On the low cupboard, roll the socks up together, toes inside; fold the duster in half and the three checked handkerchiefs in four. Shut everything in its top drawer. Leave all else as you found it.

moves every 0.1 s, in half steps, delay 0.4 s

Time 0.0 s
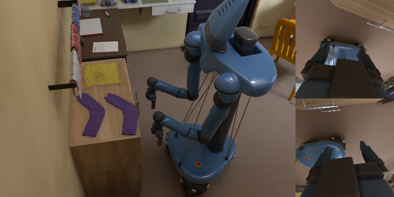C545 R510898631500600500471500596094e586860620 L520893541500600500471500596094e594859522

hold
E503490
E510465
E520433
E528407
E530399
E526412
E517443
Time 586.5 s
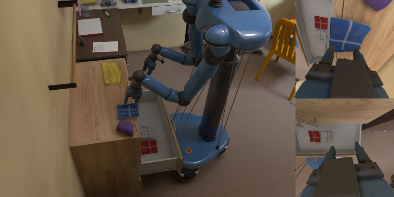C545 R498842657466594494465494594063e595806653 L475821556474596495405473482060e560804552

L511514494496500524500
L507514493496500524500
L505516495496502524500
L501518496496502524500
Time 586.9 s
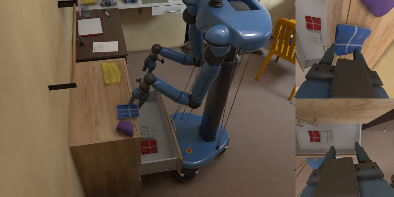C545 R498842657466594493465494594063e595806653 L481824554457590492412456484060e577808551

L496522497497500518500
L490526498498500510500
L486528497499500504500
L484528497
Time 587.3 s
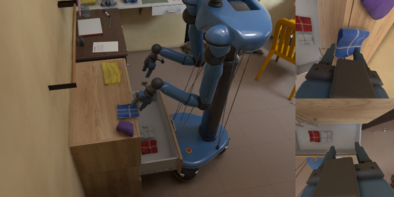C545 R498842657466594493465494594063e595806653 L483827553441580489421440486060e592809550

L488524498
L496518499
L502514500
L502510500500500502500
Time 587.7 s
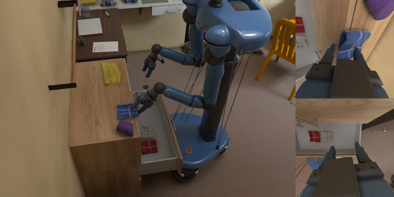C545 R498842657466594494465494594063e595806653 L481833552434574488427433487060e597809549

L502508498498500510500
L505506497496500520500
L509506496496500524500
L511506496496500524500
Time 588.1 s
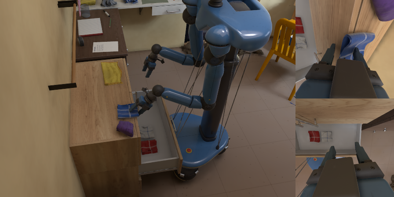C545 R498842657466594494465494594063e595806653 L480837552434574488427433487060e596809549

L509506496496500524500
L507506495496500524500
L507506497496500524500
L507504497496500524500
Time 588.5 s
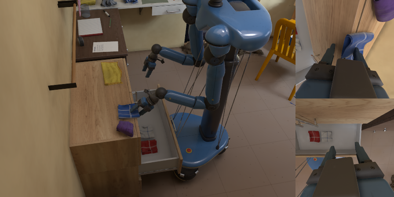C545 R498842657466594493465494594063e595806653 L480838551427567487434426488060e603808548

L509504498496500524500
L511504498496498524500
L511502498496498524500
L512502500496500522500
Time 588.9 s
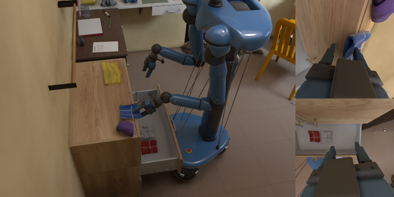C545 R498842657466594493465494594063e595806653 L482839551416552485449415491060e611806546

L508502501497502514500
hold
hold
hold
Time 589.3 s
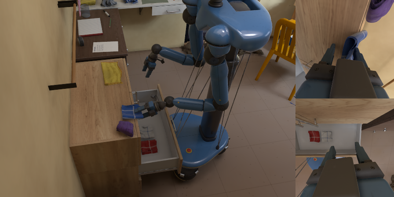C545 R498842657466594494465494594063e595806653 L484840550407533482467406494060e616805544

hold
hold
hold
hold
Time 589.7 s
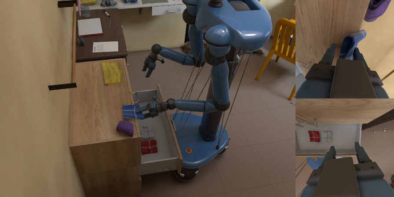C545 R498842657466594494465494594063e595806653 L485840550405527483473404495060e617805544

hold
hold
hold
hold
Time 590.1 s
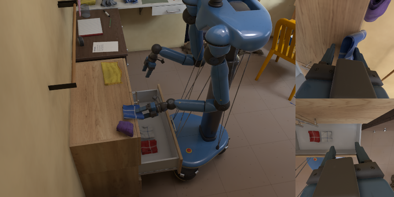C545 R498842657466594494465494594063e595806653 L485840550405527483473404495060e617805544

hold
L494496499
L488494498500498502492
L490490498499498504500
L498488502499500504480
L502484500
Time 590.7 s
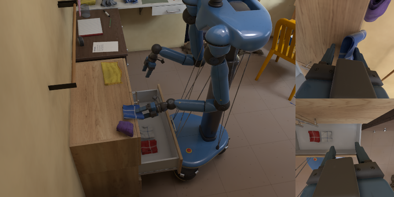C545 R498842657466594494465494594063e595806653 L485840550405527483473404495060e617805544

L504484501500500502476
L504484501
L506486501500500502490
L506486501500500502490
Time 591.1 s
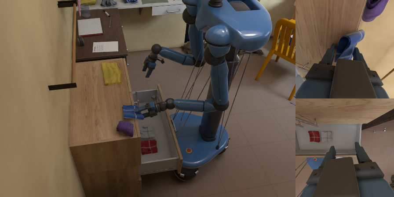C545 R498842657466594494465494594063e595806653 L484838550405525482475403495052e616805544

L508486501500500502491
L508488501500500502491
L508492501500500502495
L504494501
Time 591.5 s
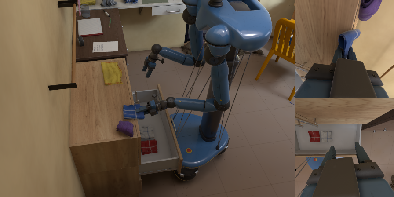C545 R498842657466594494465494594063e595806653 L485835550405524482477403496018e617805544

L500498500500500500500
L500500500
hold
hold
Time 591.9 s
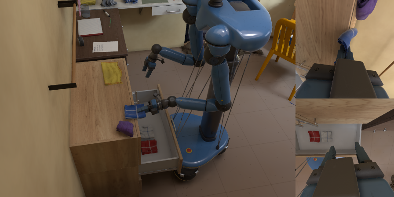C545 R498842657466594494465494594063e595806653 L486832551404523482478403496007e619804543

L510494502500500498500
L520490504501500496500
L524488504
L524488504500500498500
L526490505501500496500
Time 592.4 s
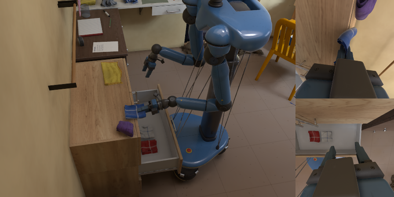C545 R498842657466594494465494594063e595806653 L486832551404523482478403496007e619804543

L528492505501500496500
L530492503501500494500
L530492501501500494500
L533492498501500494500
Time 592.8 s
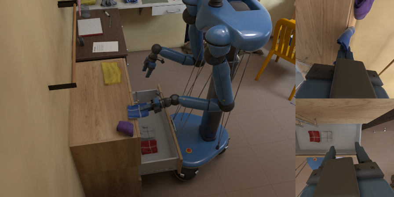C545 R498842657466594494465494594063e595806653 L491830551405525482475403495007e623802540

L533492496501500494500
L531496496501500492500
L528498493501500492500
L526504489502500490500
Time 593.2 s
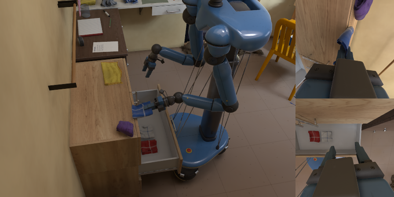C545 R498842657466594494465494594063e595806653 L497828552406529482472404495007e628800537

L528508483503500486500
L527512476503500484500
L525516472503500484500
L520518471503500486500
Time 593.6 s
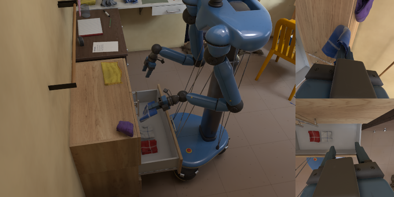C545 R498842657466594494465494594063e595806653 L504827551407534483467406494007e633797534

L516522470503500486500
L511526472502500488500
L507528475502500490500
L502534476502500490500
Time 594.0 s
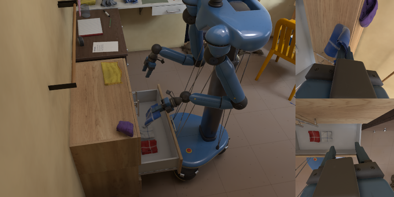C545 R498842657466594494465494594063e595806653 L511830546412545484456411492007e640794539

L502538476502500490500
L502544476502500490500
L500544478501500492500
L501528486
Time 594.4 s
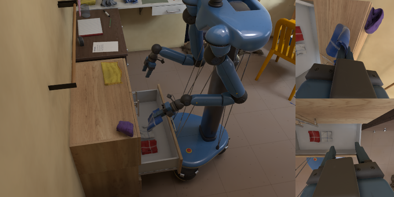C545 R498842657466594494465494594063e595806653 L513835540416553484448415490007e641793551

hold
L500500500
hold
hold
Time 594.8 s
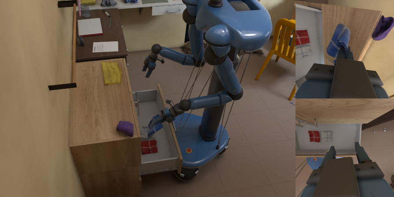C545 R498842657466594494465494594063e595806653 L514844535420558485443418489007e637795559

hold
R500502500 L500502500
R500508500e502508500 L500508500e500510500
R500520500e502522500 L500520500e500522500
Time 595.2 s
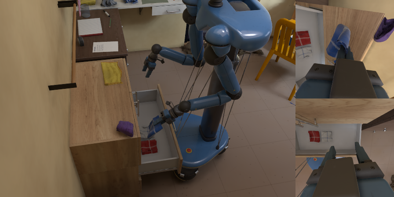C545 R498842657466594494465494594063e595806653 L513846534420559485442419489007e637796560

R500532500e502534500 L500532500e500534500
R500542500e502538500 L500540500e500540500
R500550500e504540501 L500550500e498542500
R500548500e504540501 L500550500e498542500
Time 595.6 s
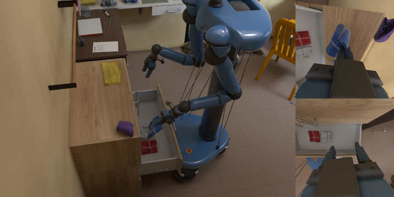C545 R498843657466594494465494594063e595806653 L513847534420559485442419489007e637796560

R500542500e502540500 L500542500e500540500
R500538500e502540500 L500538500e500540500
R500538500e502540500 L500538500e500540500
R500536500e502540500 L500536500e500540500
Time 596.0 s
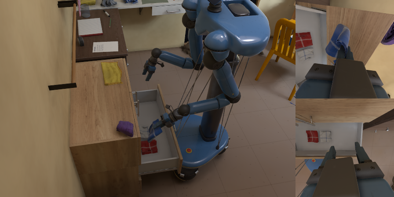C545 R498852657466594494465494594063e595814653 L513856534420559485442419489007e636805560

R500538500e502540500 L500538500e500540500
R500540500e502540500 L500540500e500540500
R500540500e502540500 L500540500e500540500
R500538500e502540500 L500538500e500540500
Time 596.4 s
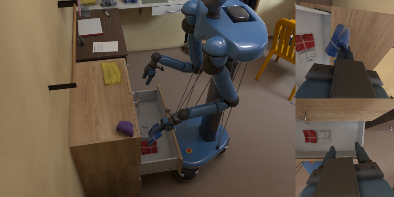C545 R498862657466594494465494594063e595823653 L513866534420559485442419489007e636814560

R500536500e502540500 L500536500e500540500
R500536500e502540500 L500536500e500540500
R500538500e502540500 L502538500e500540500
R500540500e502540500 L502540500e500540500
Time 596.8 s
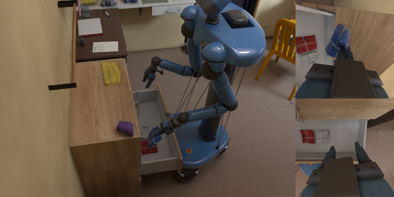C545 R498869657466594494465494594063e596832653 L513873534420559485442419489007e636822560

R500536500e500540500 L500536500e500540500
R500526500e498540500 L500526500e502538500
R500514500e498524500 L500514500e502524500
L500504500
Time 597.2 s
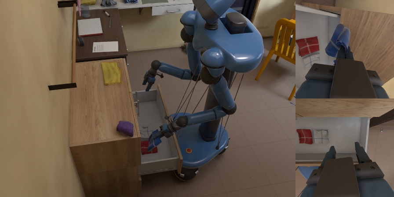C545 R498879657466594494465494594063e595841653 L513883534420559485442419489007e636831560

hold
hold
R500500500
hold
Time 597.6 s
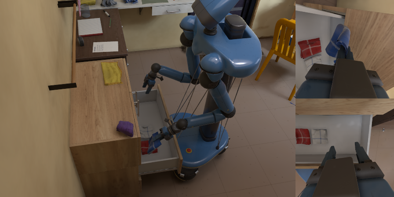C545 R498885657466594494465494594063e595849653 L513889534420559485442419489007e637839560

L496514499500500498500
L490540498499500496500
L486556497499502494500
L484558497501502494500
L482556497501500494500
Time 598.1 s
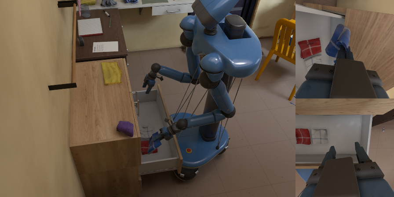C545 R498885657466594494465494594063e595849653 L513889534420559485442419489007e637838560

L482552499501500494500
L480548498501500492500
L478546496501500492500
L476542496
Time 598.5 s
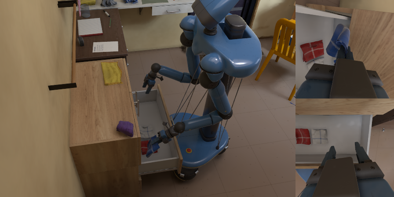C545 R498885657466594494465494594063e595849653 L511899534422561486440421489007e631842559

L474538495500500498500
L470536495500500498500
L467534494501500496500
L465530494
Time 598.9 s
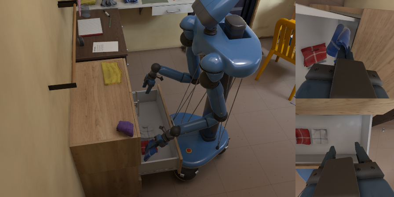C545 R498885657466594494465494594063e595849653 L507909533425565486436424489007e623845557

L465528494500500498500
L469528494500500498500
L472528495
L478528496500500498500
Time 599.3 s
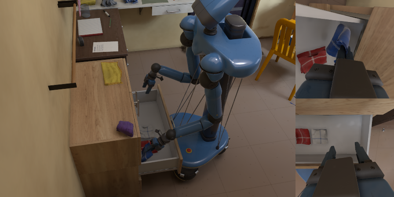C545 R498885657466594494465494594063e595849653 L499919532427567487434425489007e614848555

L484528497501500496500
L492528497501500494500
L496526497501500494500
L498526500501500492500
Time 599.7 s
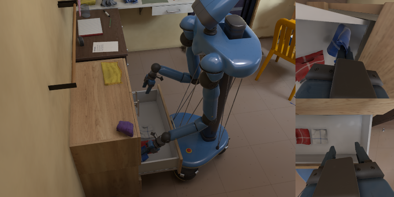C545 R498885657466594494465494594063e595849653 L492925531427568487433426488007e605850553

L498524500501500492500
L504524501502500490500
L512524502503500486500
L516522503503500484500
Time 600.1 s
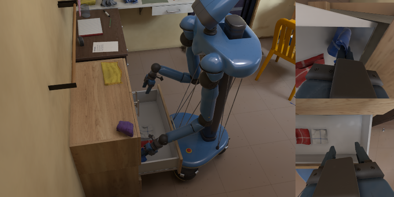C545 R498885657466594494465494594063e595849653 L490932530430570487431429488007e599851551

L524524504503500482500
L530522505503500482500
L533520506503500482500
L533520506503500482500
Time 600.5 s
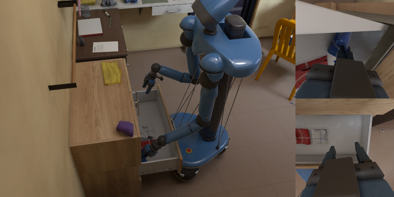C545 R498885657466594494465494594063e595849653 L490936530434575488427433487007e596852551

L530520505503500484500
L528518505503500482500
L526516505504500480500
L526516505503500482500
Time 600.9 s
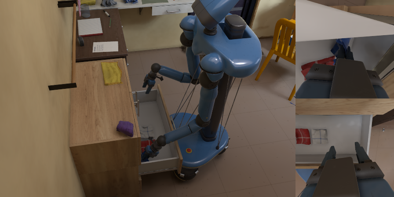C545 R498885657466594494465494594063e595849653 L497942531446584490418445486007e596852551

L526516505503500482500
L520510504503500486500
L508504501501500492500
hold
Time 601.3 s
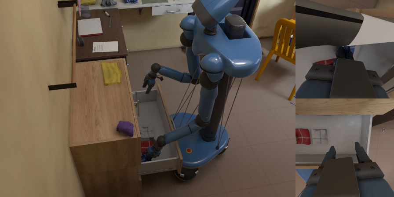C545 R498885657466594494465494594063e595849653 L503946532458590492411457484007e595852551

hold
hold
hold
L504504501
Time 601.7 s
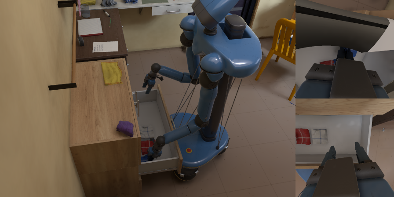C545 R498885657466594494465494594063e595849653 L507949533466594494407466484007e594852550

L508510501500498500500
L510512502
L510512502
L512512502500500498500
L509510504500500498510
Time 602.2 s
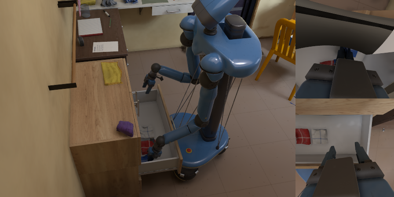C545 R498885657466594494465494594063e595849653 L507949533467594494407466484007e593852550

L504504503500500500507
L502500500
hold
L500498500500500498509
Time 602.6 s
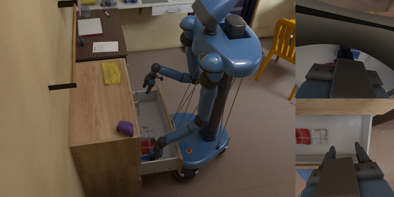C545 R498885657466594494465494594063e595849653 L510952534468594494407467483007e594852550

L506498501501500496500
L512496502501500494531
L518494503502500490500
L522494504503500486540
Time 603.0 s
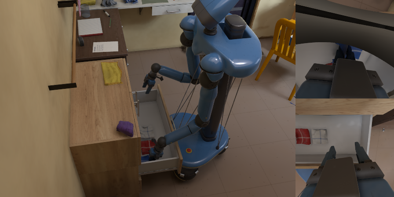C545 R498885657466594494465494594063e595849653 L510952534468594494407467483014e594852550

L528496505503500482536
L530498505504500478500
L530500505504500478500
L528502505503500482500
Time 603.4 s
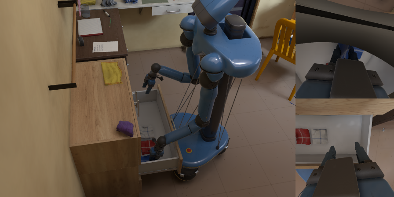C545 R498885657466594494465494594063e595849653 L513951534473596495405473483035e595852550

L528506505503500484500
L526508505503500486500
L522512504502500488500
L516516503502500490500
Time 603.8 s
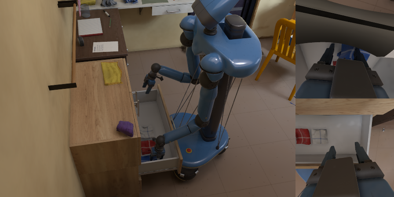C545 R498885657466594494465494594063e595849653 L519951535487599497403486482064e594852550

L508512501
L502502500
L500488500
L502472500
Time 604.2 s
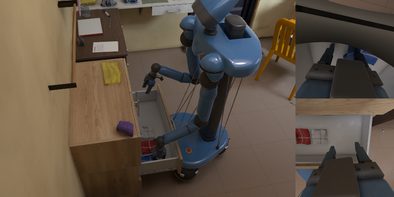C545 R498885657466594494465494594063e595849653 L525953537498600499402498482064e592852550

L500456500499500504500
L500444500499500508500
L496432499498500510500
L494430499498500510500
